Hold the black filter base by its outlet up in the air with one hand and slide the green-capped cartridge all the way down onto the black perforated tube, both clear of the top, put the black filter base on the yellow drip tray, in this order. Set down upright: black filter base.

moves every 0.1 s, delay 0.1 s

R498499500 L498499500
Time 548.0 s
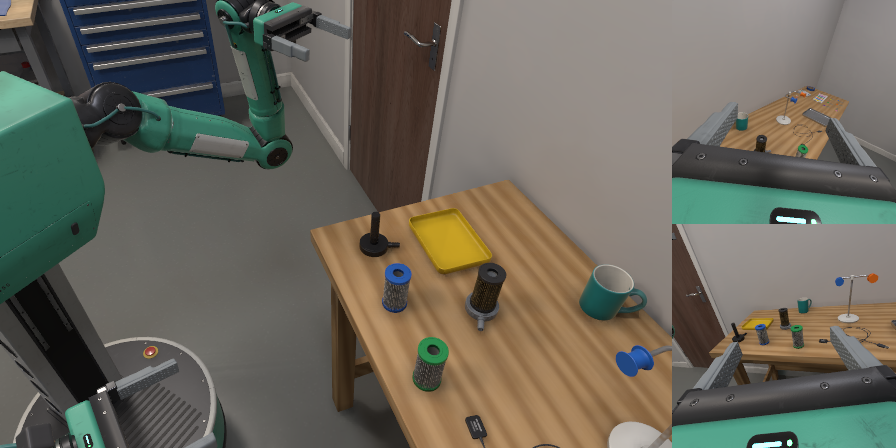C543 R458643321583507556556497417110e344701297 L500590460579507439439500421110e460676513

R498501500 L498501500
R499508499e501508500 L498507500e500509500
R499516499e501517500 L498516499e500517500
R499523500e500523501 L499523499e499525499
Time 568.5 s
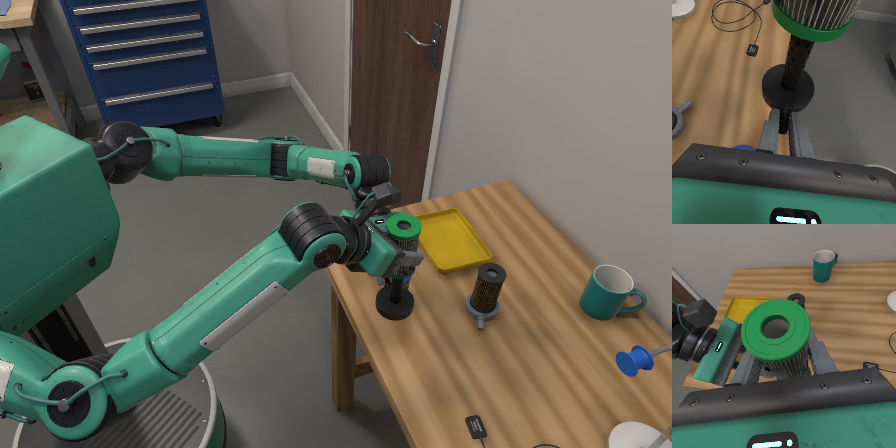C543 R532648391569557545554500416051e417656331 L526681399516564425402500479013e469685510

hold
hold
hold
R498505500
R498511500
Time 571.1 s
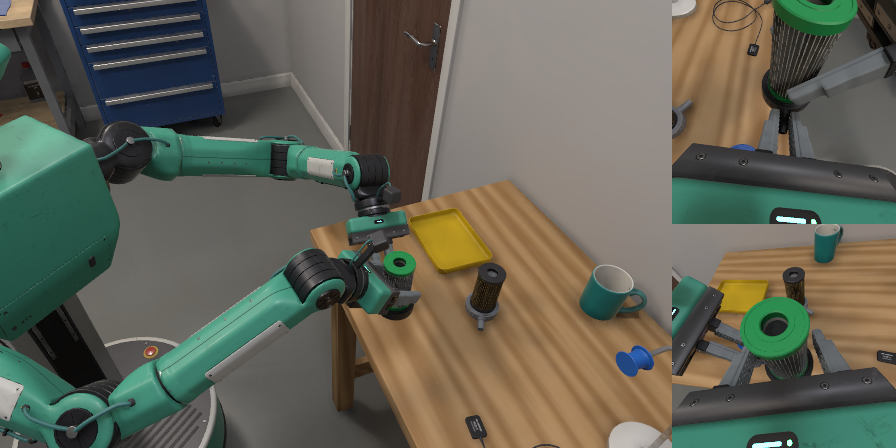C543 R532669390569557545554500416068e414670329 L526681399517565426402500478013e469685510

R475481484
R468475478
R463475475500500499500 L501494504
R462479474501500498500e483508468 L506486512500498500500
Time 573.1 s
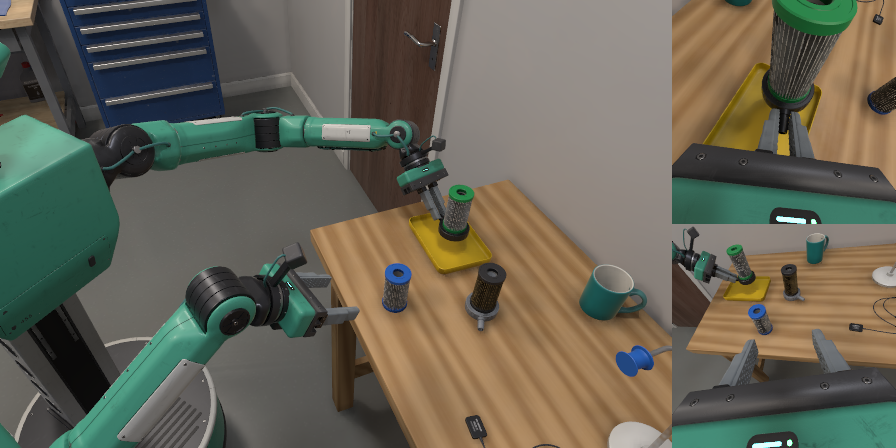C543 R505654371571553546554500416068e400676303 L567702468542564435416499445013e455679532

L502527506
L499521500
L499513499
L498505500
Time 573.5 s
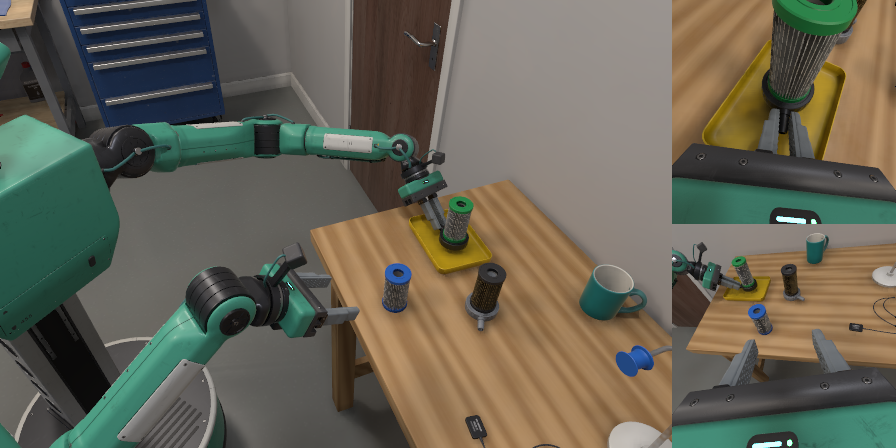C543 R504654371571553546554500416068e400676303 L568712469542564436417499445013e455682530

hold
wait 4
R499499500
hold
hold
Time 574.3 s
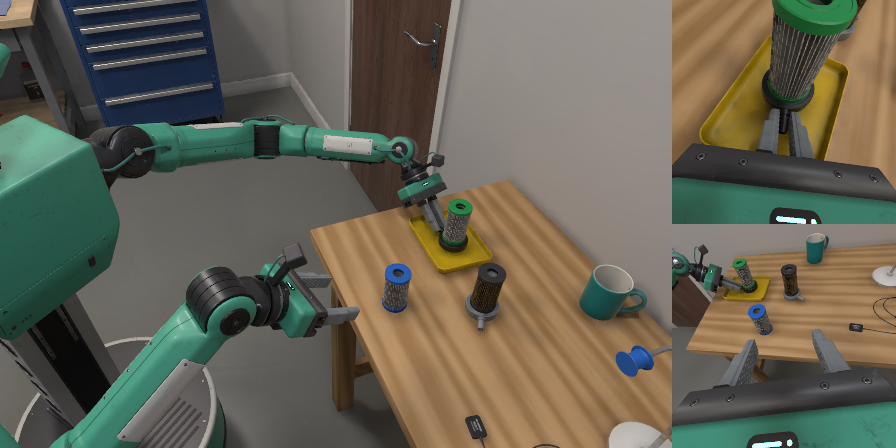C543 R505654371571553546554500416068e400676303 L568712470542564436417500445013e455682530

hold
L499499499
L499501499
L498503500
L498504500
L498504500
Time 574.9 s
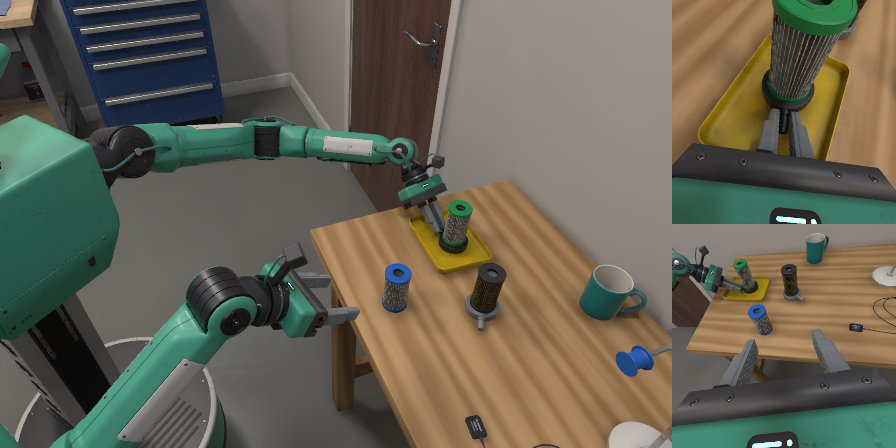C543 R505654371571553546554500416068e400676303 L568713469542564436417500445013e454683530

L499504500
L498498500
hold
hold
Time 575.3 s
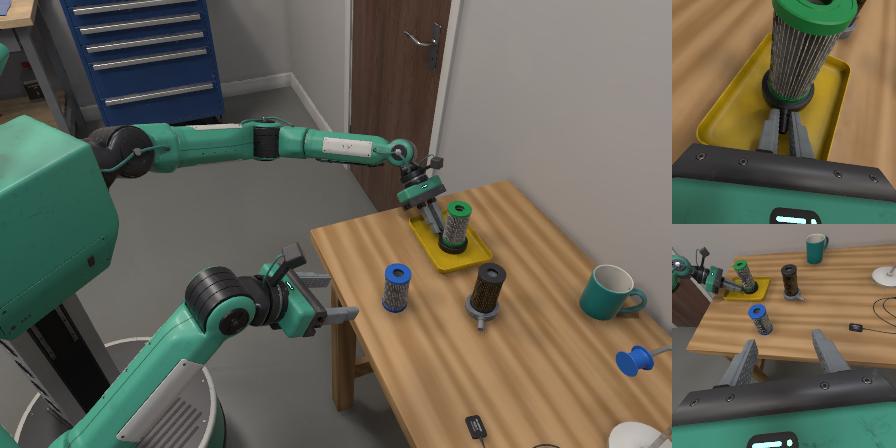C543 R505654371571553546554500416068e400676303 L568714469542564436417500445013e454683530

hold
hold
hold
L499498500500500500521
L498497501
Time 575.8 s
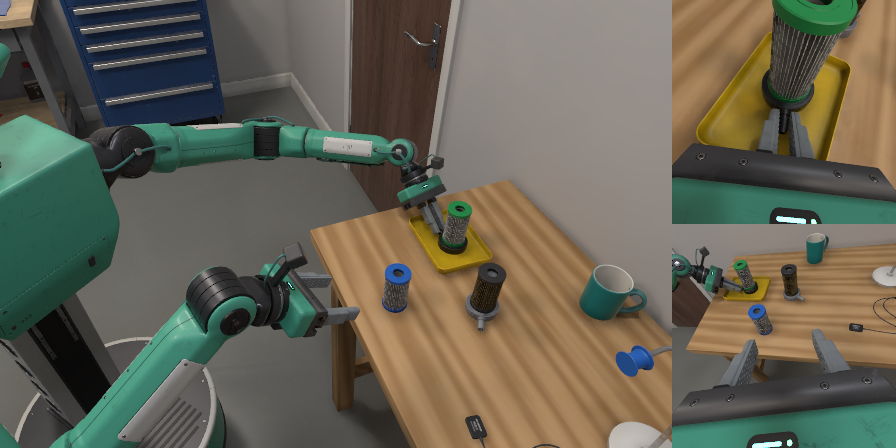C543 R505654371571553546554500416068e400676303 L568714469542564436417500445023e454683530

L495488505
L491478510
L487467517
L484462521
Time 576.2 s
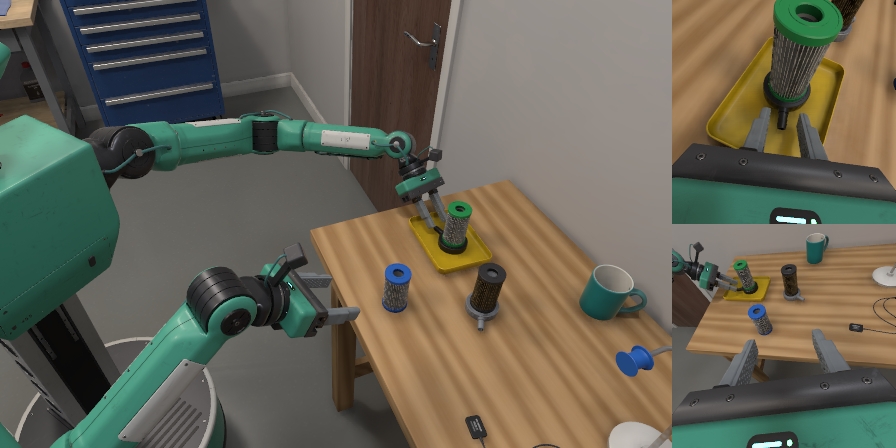C543 R505654371571553546554500416068e400676303 L565706474542564436417500445034e452678535

L482460523
L482462522
L484467519
L486473516
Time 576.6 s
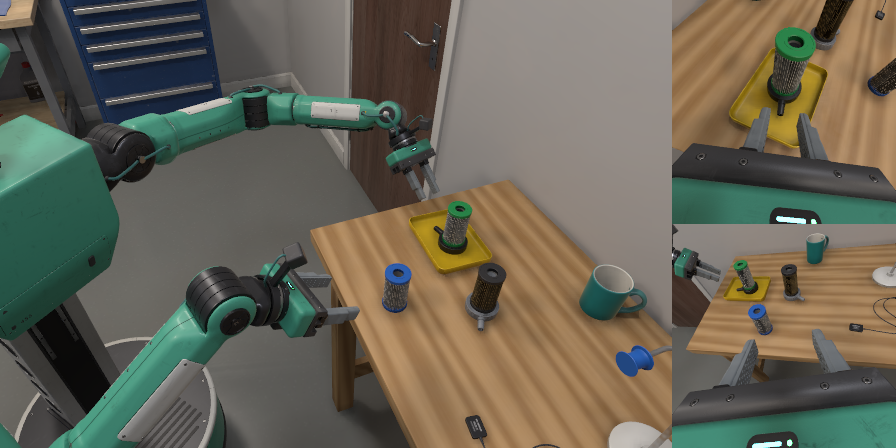C543 R505654371571553546554500416068e400676303 L559691483543564436417500444034e446664544

L489480512
L492484509
L495490505
L496496501
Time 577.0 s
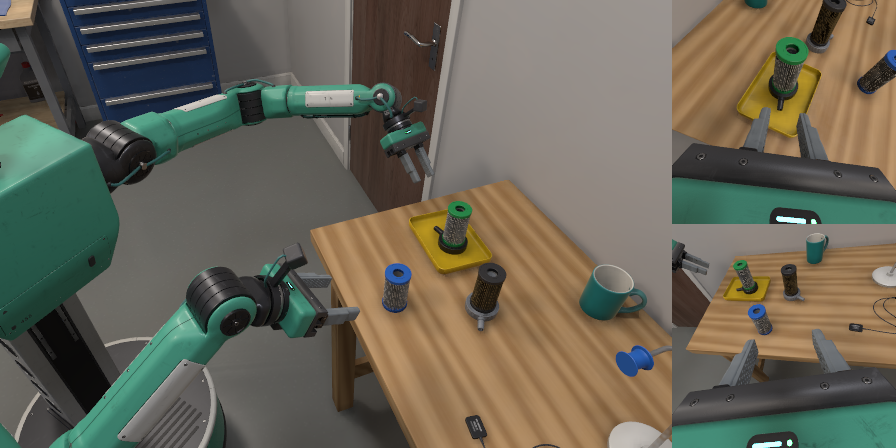C543 R505654371571553546554500416068e400676303 L556685487542564436417499445034e444665545

hold
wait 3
L497498500
hold
hold
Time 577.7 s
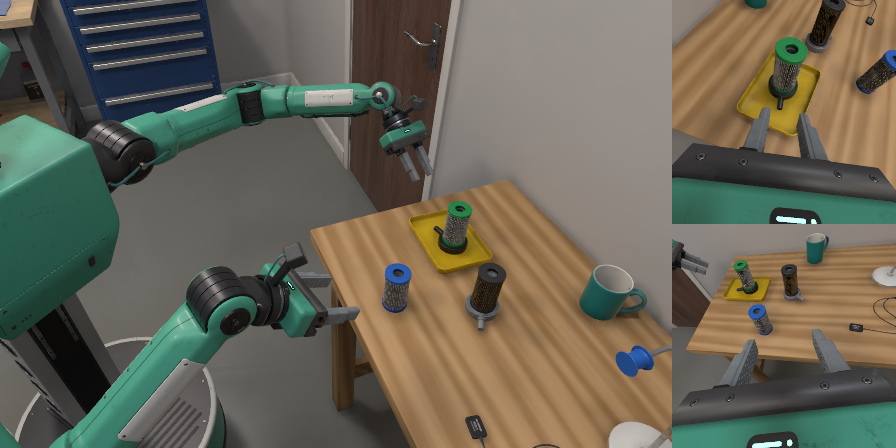C543 R505654371571553546554500416068e400676303 L556685487542564436417499445034e444665545

hold
hold
hold
hold
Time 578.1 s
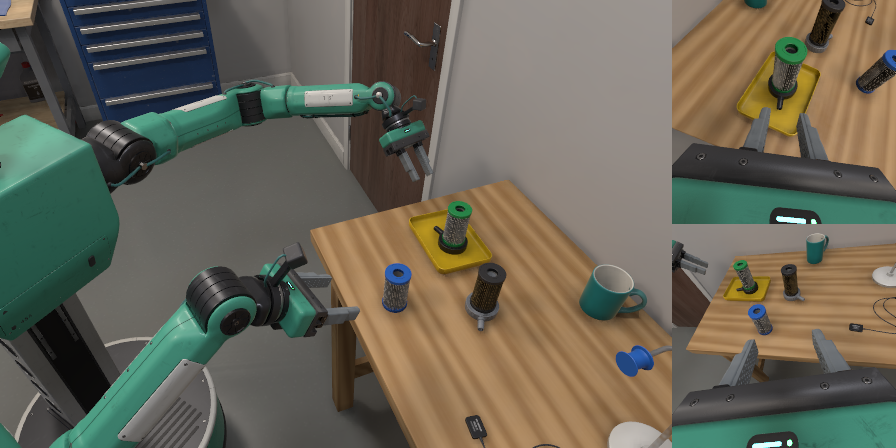C543 R505654371571553546554500416068e400676303 L556685487542564436417499445034e444665545

hold
hold
hold
hold
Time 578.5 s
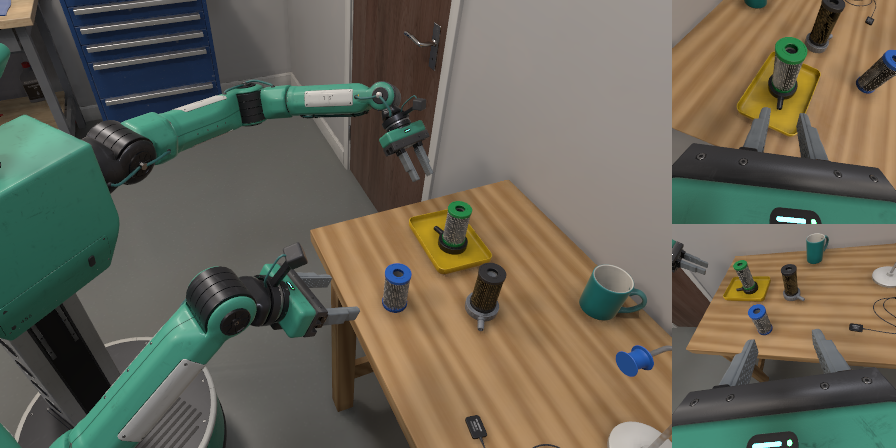C543 R505654371571553546554500416068e400676303 L556685487542564436417499445034e444665545

done
